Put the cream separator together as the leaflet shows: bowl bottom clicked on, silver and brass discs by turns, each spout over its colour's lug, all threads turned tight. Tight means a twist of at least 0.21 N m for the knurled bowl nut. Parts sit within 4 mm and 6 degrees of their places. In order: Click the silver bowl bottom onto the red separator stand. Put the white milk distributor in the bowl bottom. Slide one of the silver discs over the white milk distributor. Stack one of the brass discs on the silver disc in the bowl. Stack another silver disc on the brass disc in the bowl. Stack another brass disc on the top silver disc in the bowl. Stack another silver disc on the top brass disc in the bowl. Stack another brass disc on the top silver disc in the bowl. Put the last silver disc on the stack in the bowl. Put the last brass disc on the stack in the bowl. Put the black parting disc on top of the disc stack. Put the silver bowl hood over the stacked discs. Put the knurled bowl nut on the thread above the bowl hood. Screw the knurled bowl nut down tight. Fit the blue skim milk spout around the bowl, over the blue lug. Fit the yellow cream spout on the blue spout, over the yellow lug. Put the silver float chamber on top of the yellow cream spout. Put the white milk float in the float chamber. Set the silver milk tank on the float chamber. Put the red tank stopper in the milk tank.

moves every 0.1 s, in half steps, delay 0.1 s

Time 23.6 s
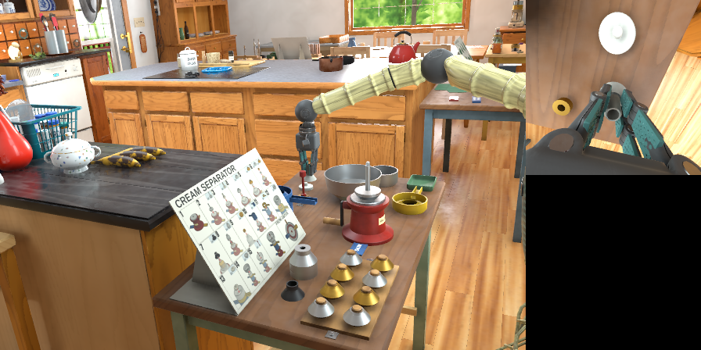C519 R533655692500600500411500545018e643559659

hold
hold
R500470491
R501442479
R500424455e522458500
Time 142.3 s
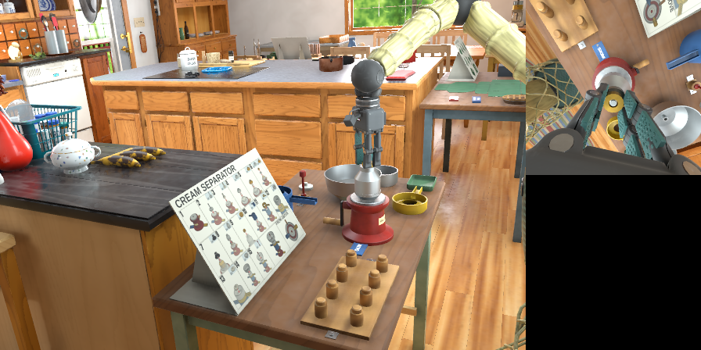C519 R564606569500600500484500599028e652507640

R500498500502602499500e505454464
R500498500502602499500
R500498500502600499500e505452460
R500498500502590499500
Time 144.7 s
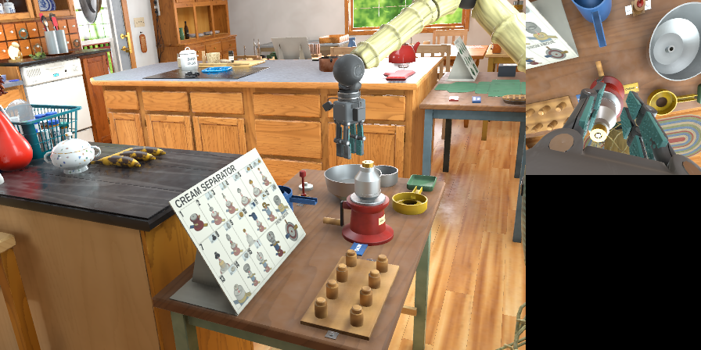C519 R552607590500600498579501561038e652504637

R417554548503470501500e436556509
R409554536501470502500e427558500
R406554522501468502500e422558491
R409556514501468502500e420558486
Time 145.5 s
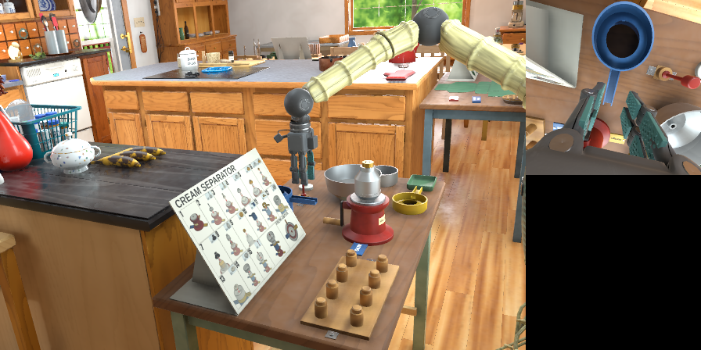C519 R518631602501600499547501588038e623528636

R495526498501498502500
hold
R499500498
hold
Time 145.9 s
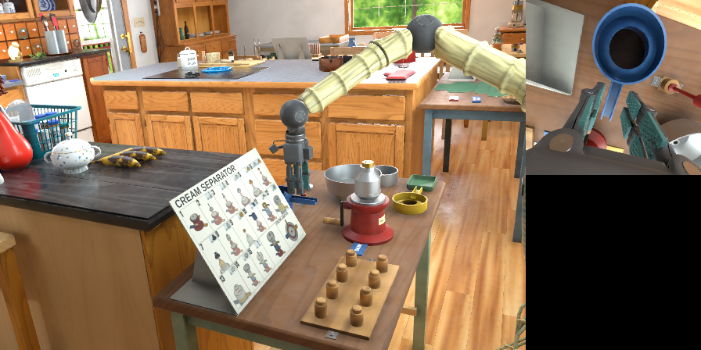C519 R517636602500600499545501589038e622530635

hold
hold
R504500498501498502500
R506500499
R506504499
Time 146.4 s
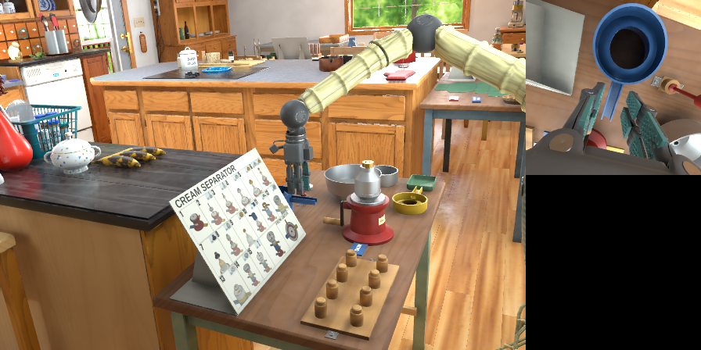C519 R517636602500600500544501590038e623529636

R502512499
R499524498
R499532498
R502538499e491522504
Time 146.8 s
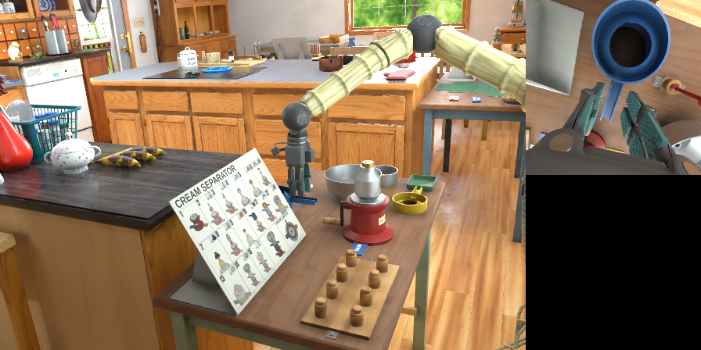C519 R518640602499600500544501590038e621531636

R502536499e495524507
R500522500e497514504
R500506500e497502499
hold
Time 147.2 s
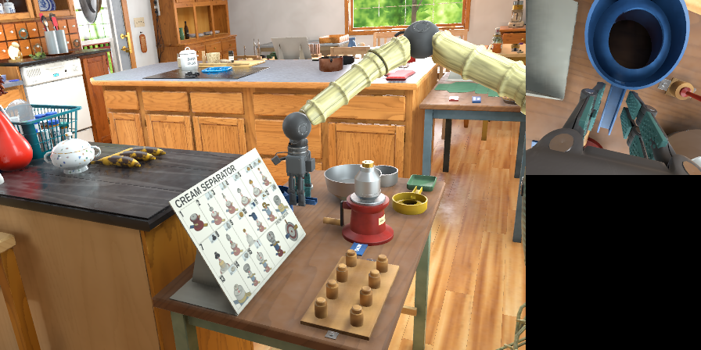C519 R518646602500600499544501590038e620534636

R500498500500500500462
R500500500
hold
hold
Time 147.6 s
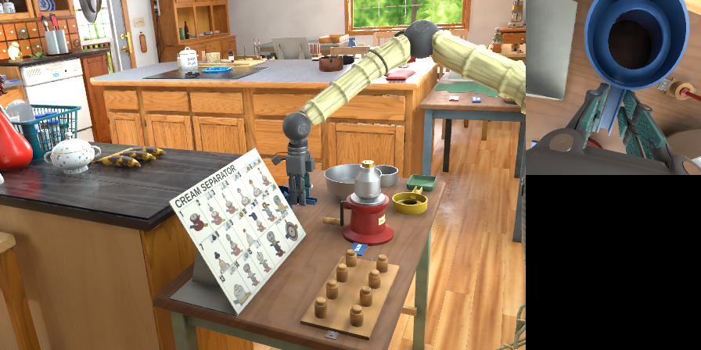C519 R518646602500600499544501590022e620534636

hold
hold
R503470496500504500500
R505440493500512500500
R512422483501522502500e523452493
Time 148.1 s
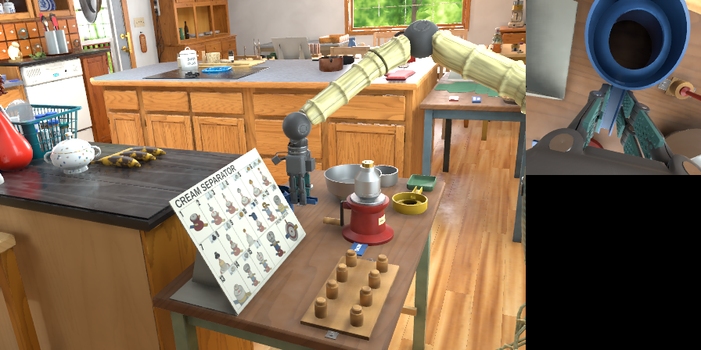C519 R518642602500600499547501589022e622530636

R521424470500532500500e524450490
R528430462500536500500e523444484
R532436455500536500500e523440480
R533436450500538500500e524440477
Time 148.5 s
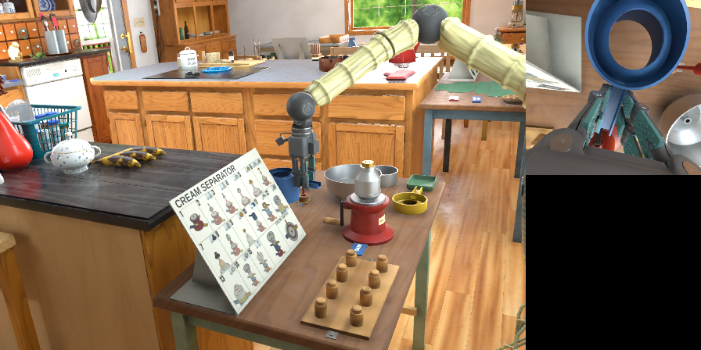C519 R523627595499600499566501575022e627518633

R535436449500538500500e525442474
R536438451500536500500e527442473
R536438451499536498500e526442472
R535438449499538498500e526442467
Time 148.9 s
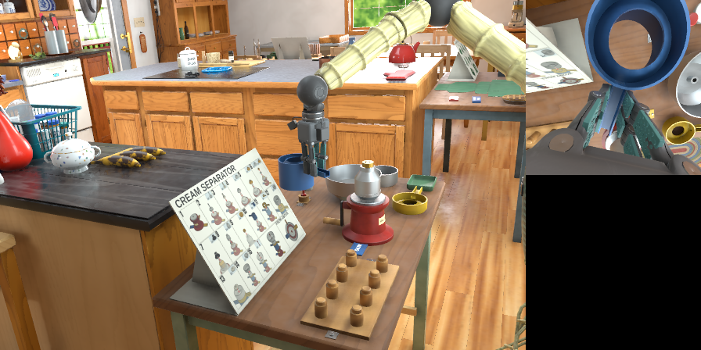C519 R531614585499600499584501554022e633505627

R534438447500538500500e528444466
R533438450500536500500e530446465
R534438452500536500500e531446463
R534438452500536500500e530446461
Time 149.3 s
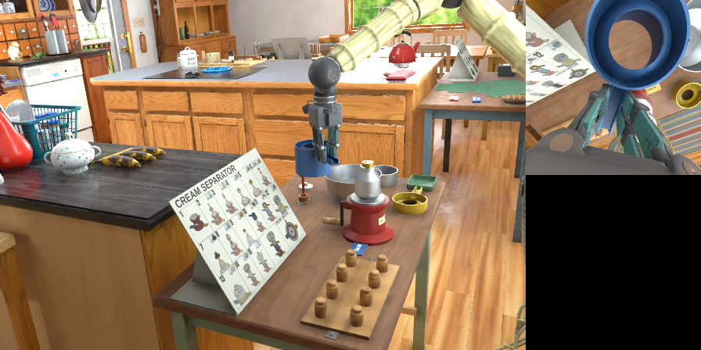C519 R538600574499600499596501529022e640493619

R535440449500536500500e531446458
R535438449499538498500e532448455
R535438449499538498500e533450455
R533438450500536500500e535452454
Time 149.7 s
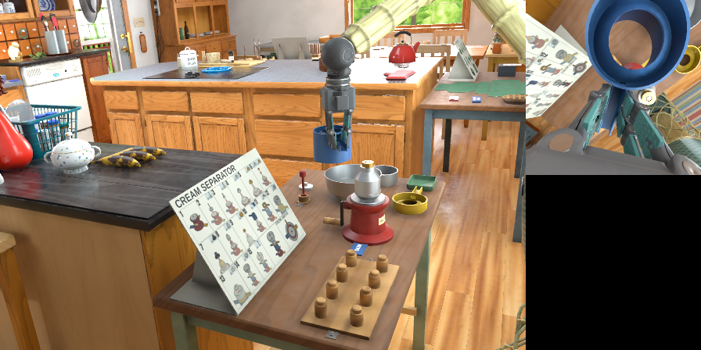C519 R546587563499600499600501501022e648481610

R536444451502536499500e536454451
R537460448502536499500e531458449
R533484450500536500500
R523528469499536498500
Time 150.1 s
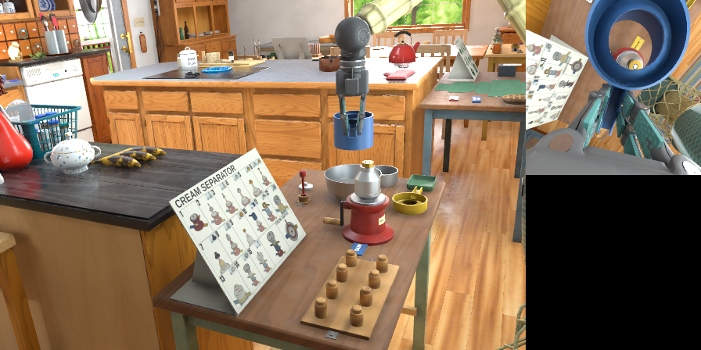C519 R553577552499600500596501474022e654472600

R508566489499534498500e477494467
R500594500500520500500e459508480
R496602502e450518489
R500600500e447522493
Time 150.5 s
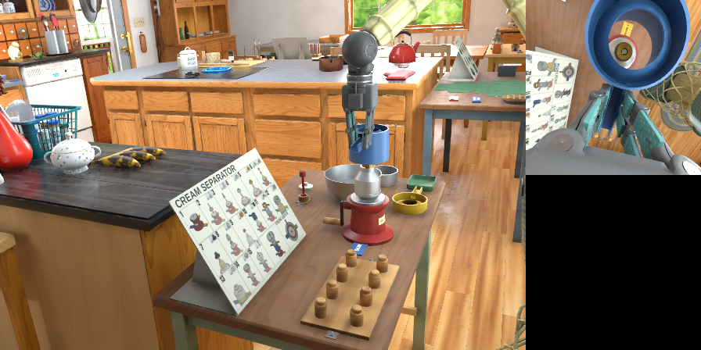C519 R555593550499600499590500456022e647473595

R500588500e451520491
R502570499e462516490
R502550499e471514492
R502524499
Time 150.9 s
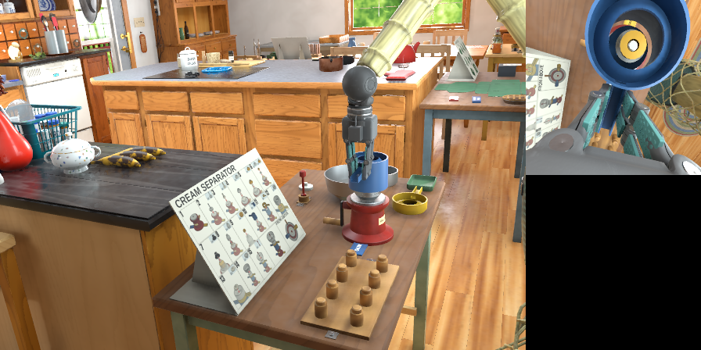C519 R555610550499600499590500456022e638477594

R500506500
hold
hold
R499498498502502499500
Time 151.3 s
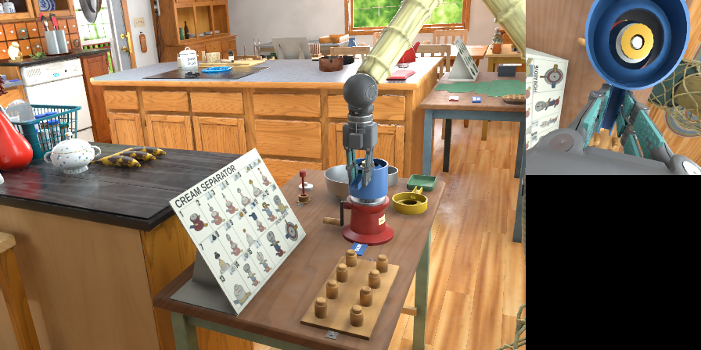C519 R555612550499600499590501456022e638477594

R498500496
R498502496
R499506498
R500512500
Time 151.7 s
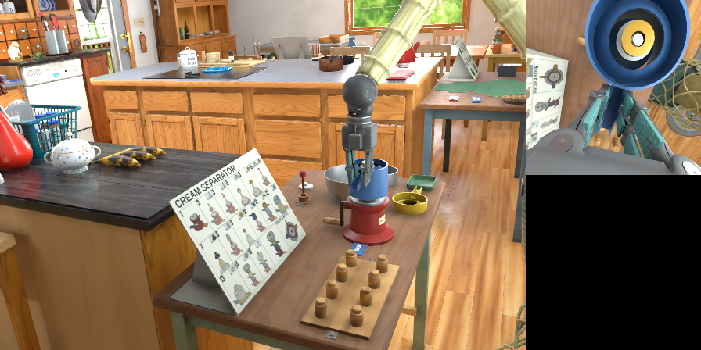C519 R555613549499600500589501455022e637477592

R500518500
R500520500
R500516500
R500508500
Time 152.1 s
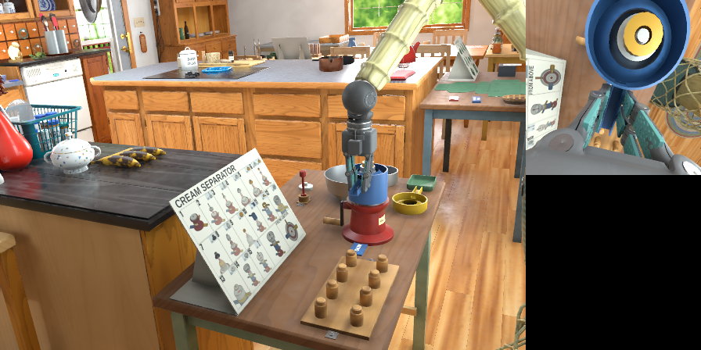C519 R555617549499600499589501455022e634479591

hold
hold
R500500500500500500514
hold
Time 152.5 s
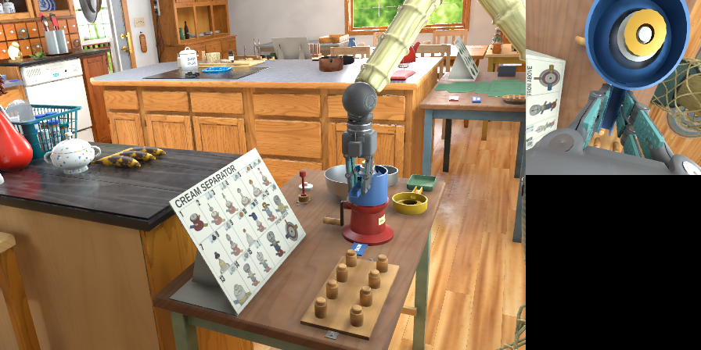C519 R555617549499600499589501455026e634479591

hold
hold
R499494498
R499470498e518492509
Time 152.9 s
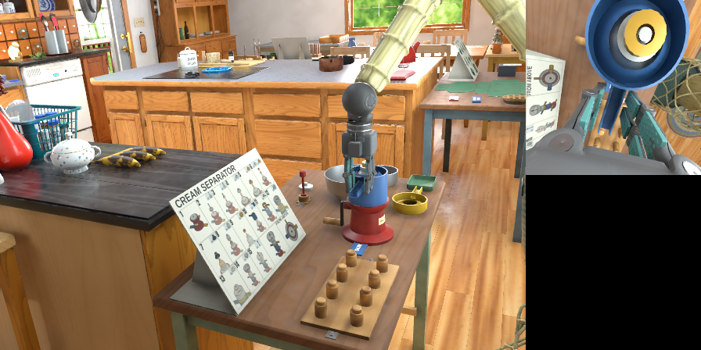C519 R554617549499600499589501455036e634479591

R503442501e537484515
R509418513e555478522
R517410525e570476528
R528424548e578482540
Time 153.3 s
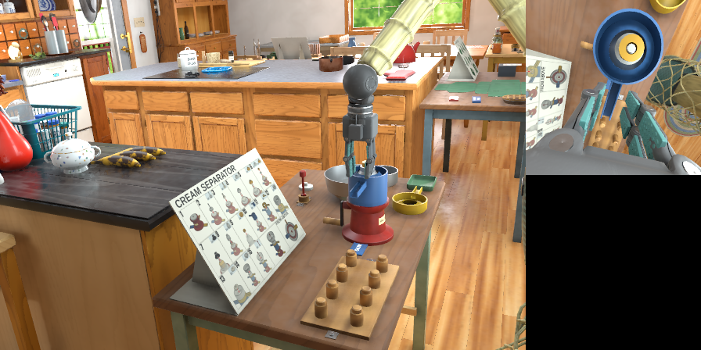C519 R556601552499600500589501455036e645474596

R540448572e579490552
R550474587499502498500e576500559
R553496590e570506557
R557514588e567510554
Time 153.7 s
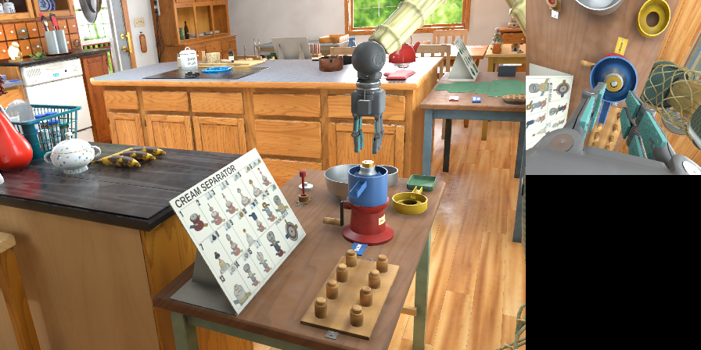C519 R566595569499600499589501454036e662474608

R558524585e561512552
R560534582e557516548
R559542580e553518545
R561548575e550520542
